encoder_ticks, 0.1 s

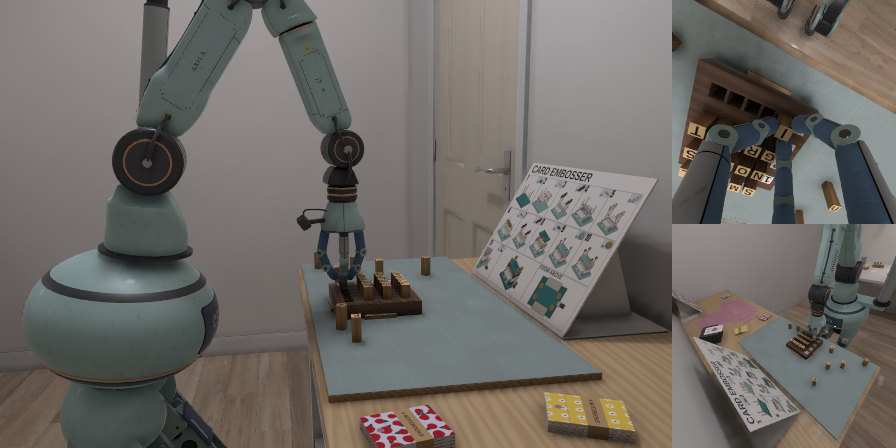R joints -6 18 134 -2 21 -79, 319 34 70, -2 0 -100, 6 100 0, 17, tips 0 -16 147, 16 9 146, -14 8 147. Torso joints 269. Base. Camera 189 -1007 364, 11 98 -18, 99 -12 -3
1984,2253,3570,2028,2290,1145,17,0,-16,147,16,9,146,-14,8,147,269,0,0,2048

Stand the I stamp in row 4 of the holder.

1979,2233,3569,2028,2310,1164,24,0,-19,147,19,11,146,-16,9,147,269,0,0,2048
